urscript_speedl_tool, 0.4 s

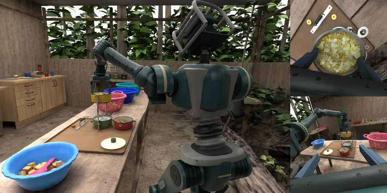R 341 112 1196, -96 7 -26, -26 -8 96, 110. L -299 208 1115, 0 100 0, 91 0 42, 107. Base. Camera 459, 0 20 98, 100 -2 0

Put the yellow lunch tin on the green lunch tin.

speedl(in_tool([0.000, 0.000, 0.000, 0.00, 0.00, 0.00]), a=5) # right
rq_move(0) # right
speedl(in_tool([-0.004, 0.009, 0.017, -0.03, 0.07, 0.00]), a=5) # left
rq_move(1) # left
set_base([0.000, 0.000, 0.000])
